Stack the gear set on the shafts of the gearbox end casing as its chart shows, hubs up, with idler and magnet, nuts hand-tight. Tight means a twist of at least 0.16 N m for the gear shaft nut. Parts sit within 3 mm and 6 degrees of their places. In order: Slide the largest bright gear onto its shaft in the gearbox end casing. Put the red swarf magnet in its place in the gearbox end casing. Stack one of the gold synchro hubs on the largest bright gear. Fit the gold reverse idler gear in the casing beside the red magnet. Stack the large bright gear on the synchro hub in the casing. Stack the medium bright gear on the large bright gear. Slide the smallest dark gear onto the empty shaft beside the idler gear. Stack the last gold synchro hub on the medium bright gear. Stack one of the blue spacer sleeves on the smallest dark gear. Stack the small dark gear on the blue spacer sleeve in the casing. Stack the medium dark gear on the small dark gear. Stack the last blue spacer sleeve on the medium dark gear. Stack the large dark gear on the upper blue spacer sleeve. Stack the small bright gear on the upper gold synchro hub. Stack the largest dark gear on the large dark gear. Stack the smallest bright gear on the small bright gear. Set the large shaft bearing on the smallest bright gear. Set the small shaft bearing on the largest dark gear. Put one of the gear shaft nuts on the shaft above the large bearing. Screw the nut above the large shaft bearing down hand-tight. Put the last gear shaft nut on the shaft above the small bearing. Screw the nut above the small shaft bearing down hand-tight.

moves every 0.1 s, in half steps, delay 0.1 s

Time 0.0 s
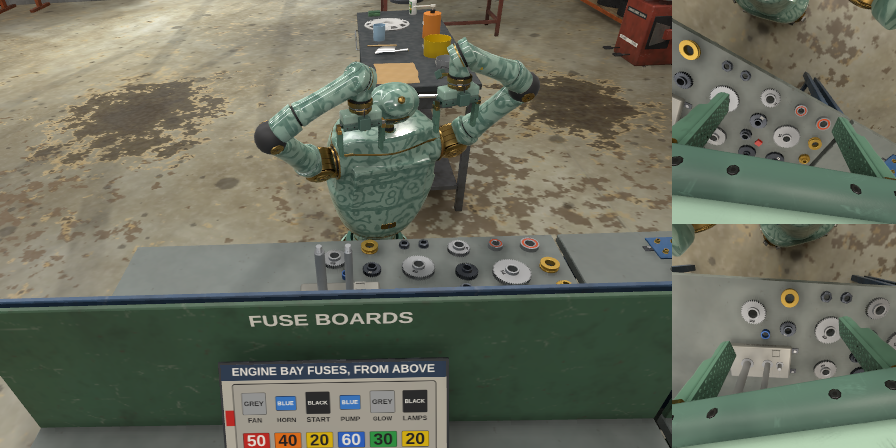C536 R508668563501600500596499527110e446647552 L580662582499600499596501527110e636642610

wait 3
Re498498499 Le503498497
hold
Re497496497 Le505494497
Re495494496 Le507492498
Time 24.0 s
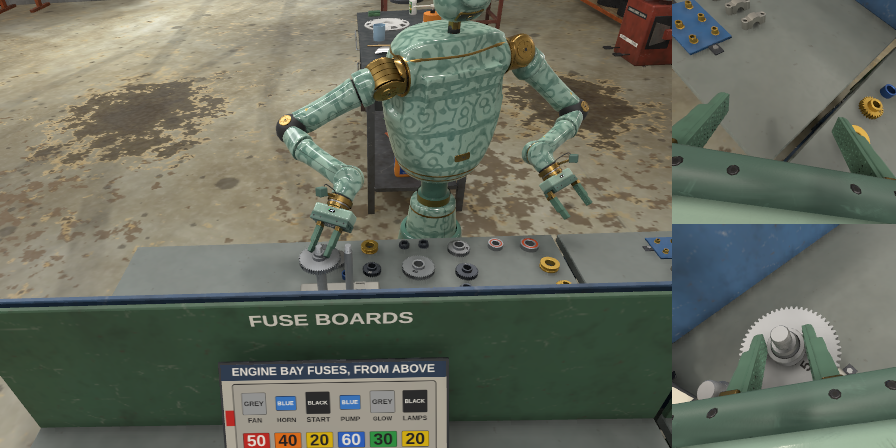C536 R477704489460556428412499548038e456658586 L677722554549557434420500440110e697680644

R506604499
R507598501
R510588500
R509564502498498499500
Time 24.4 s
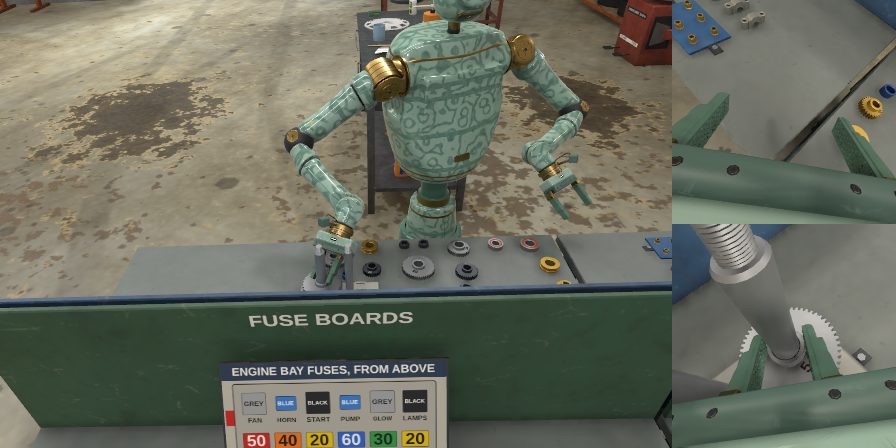C536 R476729489459556428413499549039e464672585 L677722554549557434420500440110e697680644

R510544500
R509522502500498497500
hold
hold
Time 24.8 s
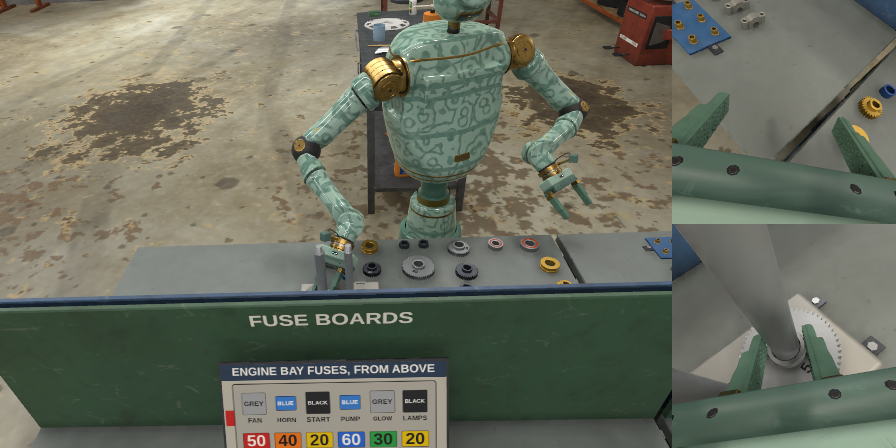C536 R476736489459555428413499549039e466675585 L677722554549557434420500440110e697680644

hold
R510512500504498495513
hold
hold
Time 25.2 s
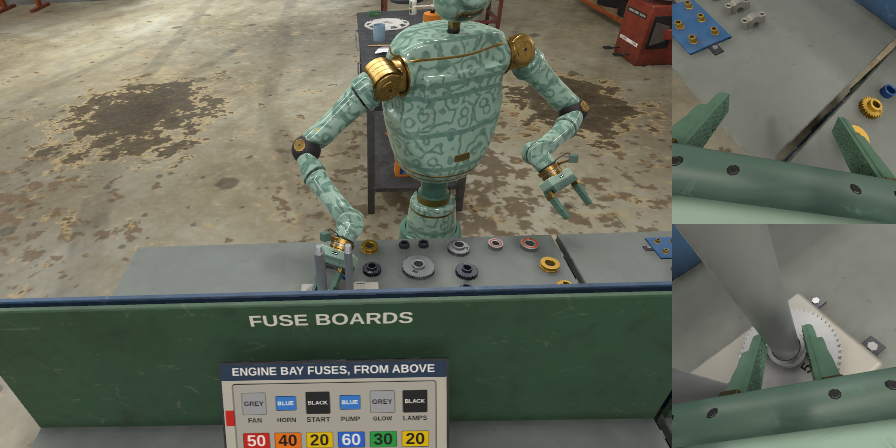C536 R476737489460556428412499548050e466675585 L677722554549557434420500440110e697680644

hold
R501502508
R511492525
R524480540
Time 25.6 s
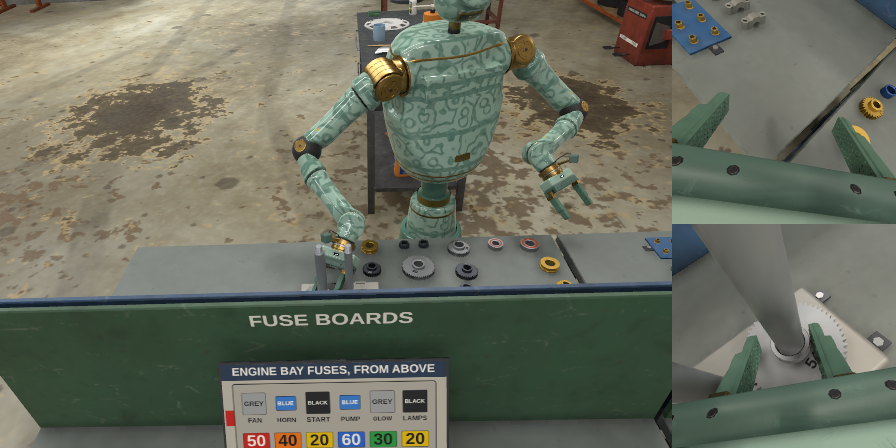C536 R477738489461557428412500548052e467675585 L677722554549557434420500440110e697680644

R542476550
R562480551500498500500
R583490537499496502500
R599502524499494502500
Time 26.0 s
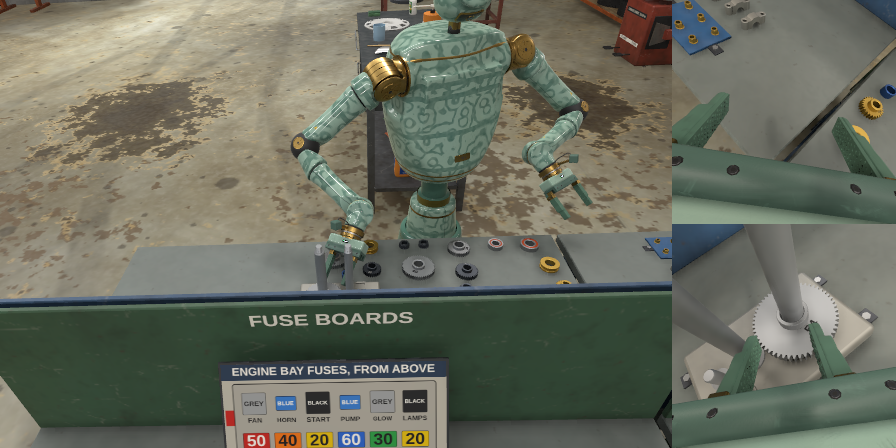C536 R486733499462557428412500547052e465676591 L677722554549557434420500440110e697680644

R607506518500494500500
R608506516500492500500
R607506515500492500500
R608504514498492499500
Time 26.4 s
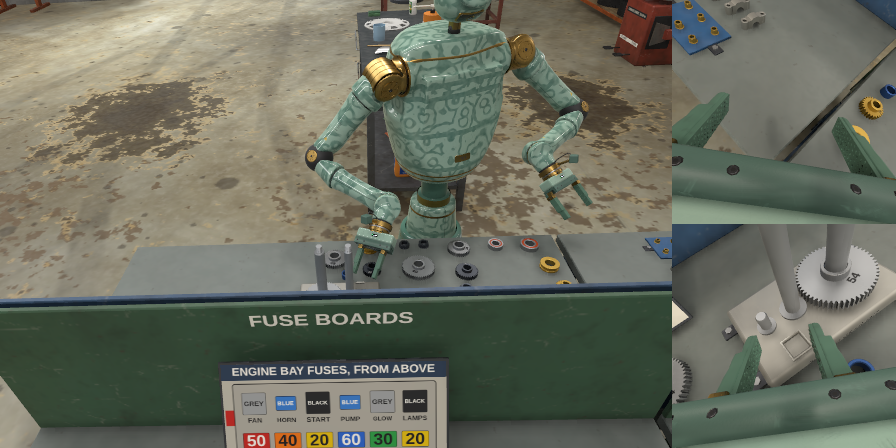C536 R509734504464557426410499543052e477688593 L677722554549557434420500440110e697680644

R607504508498492499500
R608506504501492498500
R605506498501494498500
R606506494500494500500
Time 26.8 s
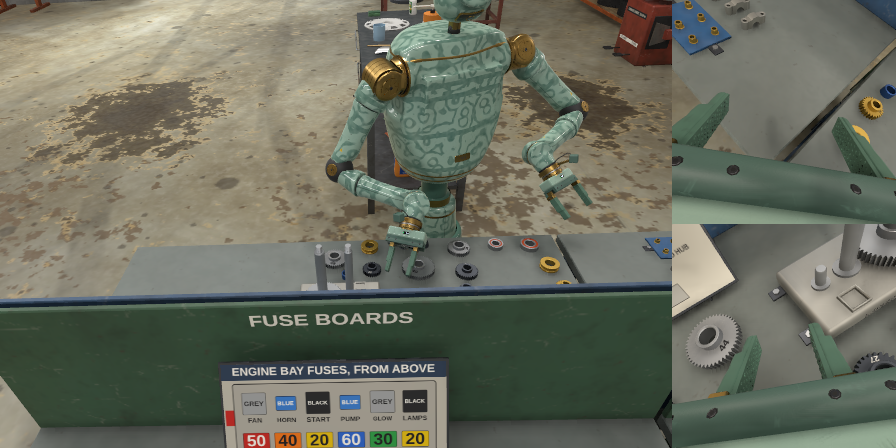C536 R532736506468557424408500538052e493698591 L677722554549557434420500440110e697680644

R606506491500492500500
R604504487498492499500
R602504480498492499500
R604504477501492498500
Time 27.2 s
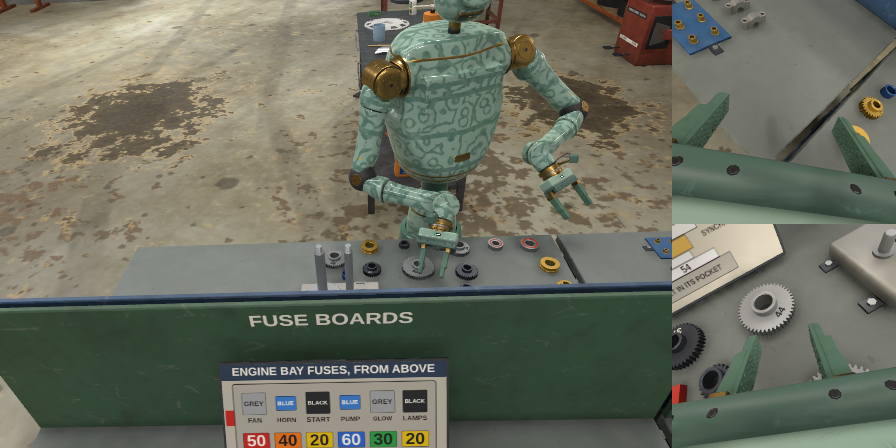C536 R559738503472556422406500533052e517704585 L677722554549557434420500440110e697680644

R606504475501492498500
R601506474500492500500
R593504475500492500500
R583504480501494498500
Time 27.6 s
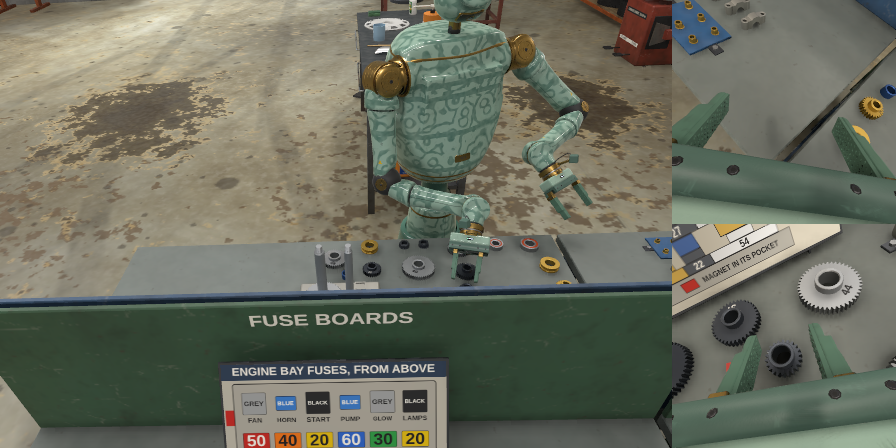C536 R579739497476556421404499529052e531703579 L677722554549557434420500440110e697680644

R565504484500494497500
R546502488
R522502495501498498500
hold
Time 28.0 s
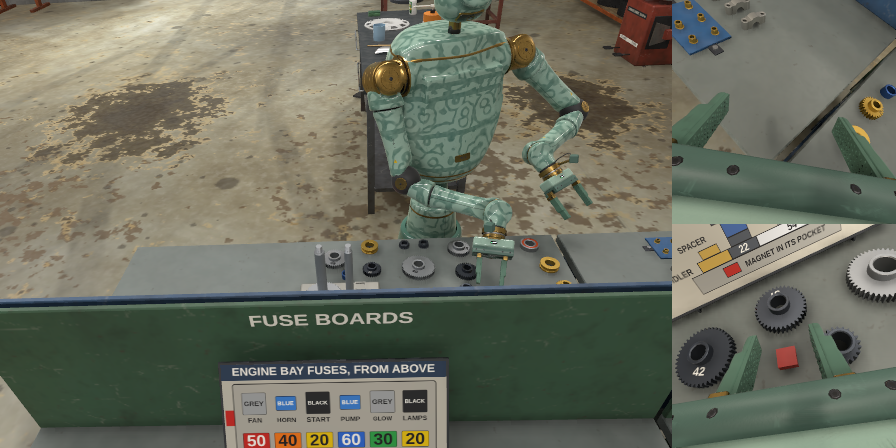C536 R594740493479556420403500526052e544699573 L677722554549557434420500440110e697680644

hold
hold
hold
hold
